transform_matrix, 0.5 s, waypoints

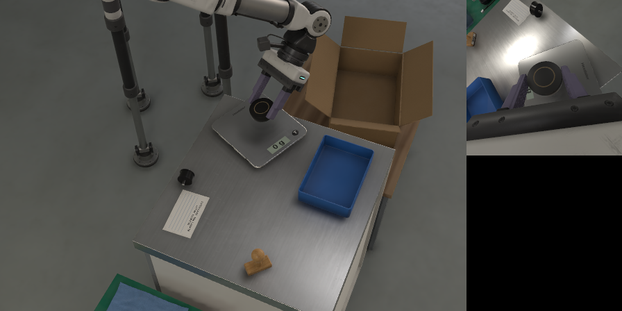R 681 143 821, 35 -59 -72, -91 -39 -12, 57. Camera 1574 -100 1885, -58 11 -80, 23 97 -4
matrix: 0.208 -0.912 0.353 0.681 -0.704 -0.390 -0.594 0.143 0.679 -0.124 -0.723 0.821; gripper: 0.057

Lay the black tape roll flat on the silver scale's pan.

matrix: 0.304 -0.854 0.423 0.664 -0.505 -0.520 -0.688 0.133 0.808 -0.004 -0.589 0.789; gripper: 0.053
